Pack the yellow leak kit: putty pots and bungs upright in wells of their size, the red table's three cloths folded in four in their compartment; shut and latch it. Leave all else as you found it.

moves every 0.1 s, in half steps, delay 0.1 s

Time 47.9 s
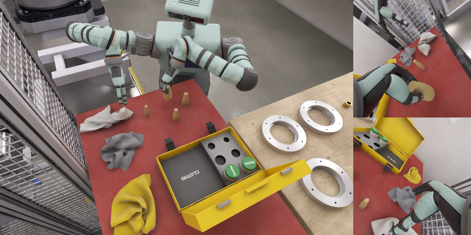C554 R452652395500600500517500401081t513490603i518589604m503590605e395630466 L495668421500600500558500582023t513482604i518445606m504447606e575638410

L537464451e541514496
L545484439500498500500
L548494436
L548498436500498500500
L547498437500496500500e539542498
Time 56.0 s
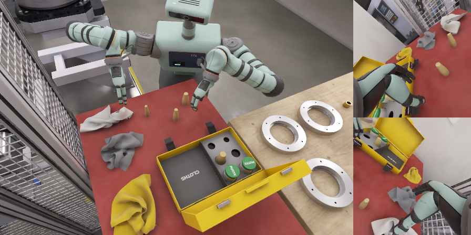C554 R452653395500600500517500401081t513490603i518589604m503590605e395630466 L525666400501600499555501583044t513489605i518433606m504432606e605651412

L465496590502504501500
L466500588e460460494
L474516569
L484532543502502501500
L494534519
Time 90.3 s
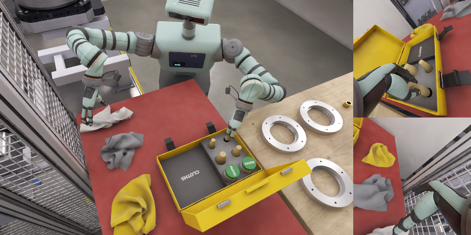C554 R429658374500600500466500406081t513490603i518589604m503590605e397631458 L559677367500600500539500592010t512471604i518448605m504450605e620674421

L502500501
L500506500
L499510502
L501512503t501493498i499504499m500503498
L501514503
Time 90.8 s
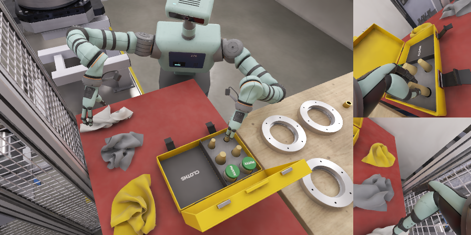C554 R429658374500600500466500406081t513490603i518589604m503590605e397631458 L559679367500600500539500592010t513471605i518448605m504450605e621675422

L501514503t500493498
L501510503m500503499
L499506502
L499506502
hold
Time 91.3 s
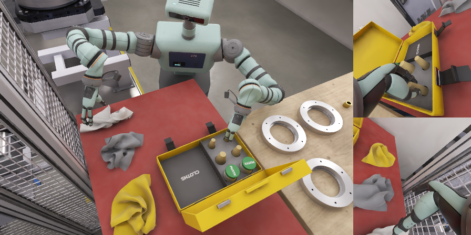C554 R429658374500600500466500406081t513490603i518589604m503590605e397631458 L559683367500600500539500592010t513472605i518448605m503450605e621678422

hold
L501498503
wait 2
Lt500497499i500502499m500502499
Lt501500500i500501500m500501500
Lt500501500i500499500m500499500
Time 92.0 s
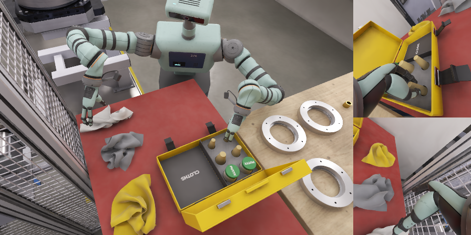C554 R429658374500600500466500406081t513490603i518589604m503590605e397631458 L559683367500600500539500592011t513472605i518448605m503450605e621678423

Lt500501500i500498500m500498500
Lt500502500i500497500m500497500
Lt500503500i500497500m500496500
Lt500508500i500492500m500491500
Li500494500
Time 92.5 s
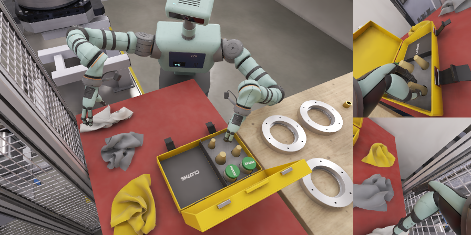C554 R429658374500600500466500406081t513490603i518589604m503590605e397631458 L559683367500600500539500592017t513475605i518445605m503447605e621678423

Li500496500
hold
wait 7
L499498504
hold
hold
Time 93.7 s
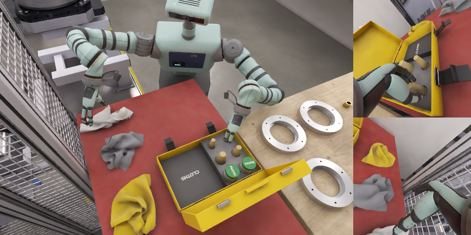C554 R429658374500600500466500406081t513490603i518589604m503590605e397631458 L559683367500600500539500592029t513482605i518439605m503440605e621678423

hold
R502502501500496500500t500505501i500495501m500494500 L501482503
R504506499500492500500t500511501i500489501m500489500 L501464503
R505510497500488500500i500488501m500488500 L499448502e490472486
R506514496498484499500t500513500i500488500m500488500 L495436503e485464482
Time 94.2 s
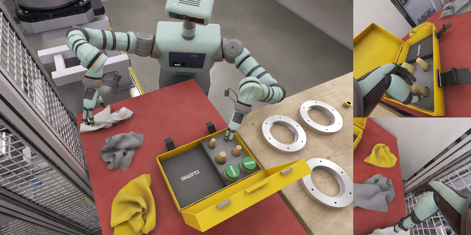C554 R430659373500600500471500404069t513498605i518579606m503580605e397632458 L559677367500600500539500592029t513482605i518439605m503440605e620674421

R506518496498482499500t500512500i500489500m500488500 L478432510500504500500
R508520494500480500500t500512500i500489500m500488500 L457438518500508500500
R508520494500478500500t500504500i500499500m500499500 L438458524499510502500
R508520494500478500500t501514498i500492499m500496499 L424478526499512502500
R508520494500478500500t500503500i500496500m500496500 L420486527498514499500e448492473
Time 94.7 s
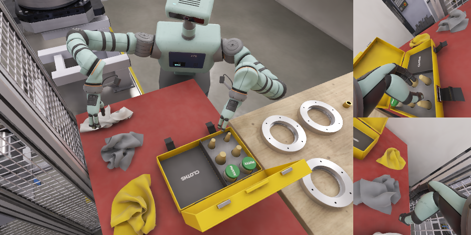C554 R432666371500600500490500400044t513512604i518568606m503569605e396634458 L545665371500600500546500589030t513482605i518439605m503440605e612663415

R508524494498478499500t500503500m500495500 L419488529500514500500e443494474
R508528494498480499500t500502500i500498500m500499500 L421488529499514502500e442492477
R508532494500480500500t501515497i500490498m500496499 L421486529499514502500e442492479
R508542496500484500500t500499500i500500499m500499500 L421486529499514502500e438492482
R507552498500488500500i500502500 L424488528500514500500e438492484
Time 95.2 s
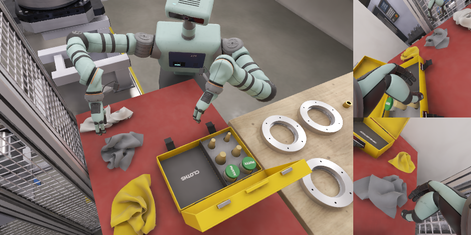C554 R433675368500600500509500400025t514523603i518558604m503563605e395638457 L523662378500600500557500582030t513482605i518439605m503440605e597659409

R504548499 L433488525500512500500
R502540501 L445490520499510502500
R503526503t500499500 L461490517499508502500
R503518503 L475494513499506502500
R503508503 L487496508
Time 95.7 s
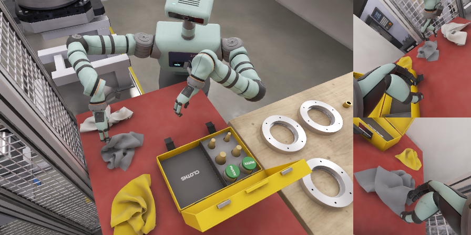C554 R434686368500600500512500401036t513515604i518563605m503564605e394641457 L509660383501600500564500577030t513482605i518439605m503440605e586656407

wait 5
L503496503
hold
hold
R502500501
R502506501
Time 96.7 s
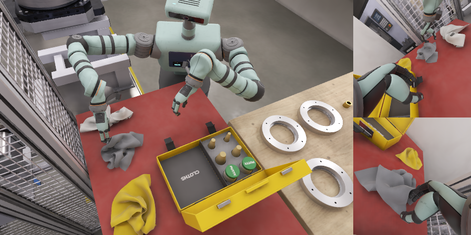C554 R434687368500600500512500401036t513515604i518563605m503564605e394641456 L508660383500600500565500576030t513482605i518439605m503440605e585656407

R504512499 L504498501
R506516500
R504520499
R504520501
R503518503
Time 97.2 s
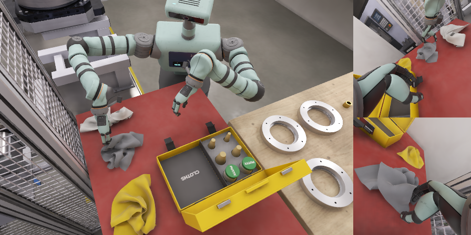C554 R434692367500600500512500401036t513515604i518563605m503564605e394643455 L508660383500600500565500576030t513482605i518439605m503440605e585656407

R501516503
R501512503
R501506503
hold
R502502501
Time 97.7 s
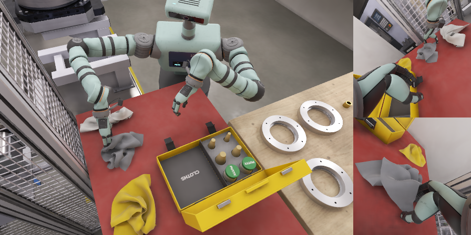C554 R434695368500600500512500401036t513515604i518563605m503564605e394644455 L508660383500600500565500576030t513482605i518439605m503440605e585657407

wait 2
R503502503t500500501i500501501
R503500503
R505498504 L501496503
R505496504
R505496504
R505494504i501501500
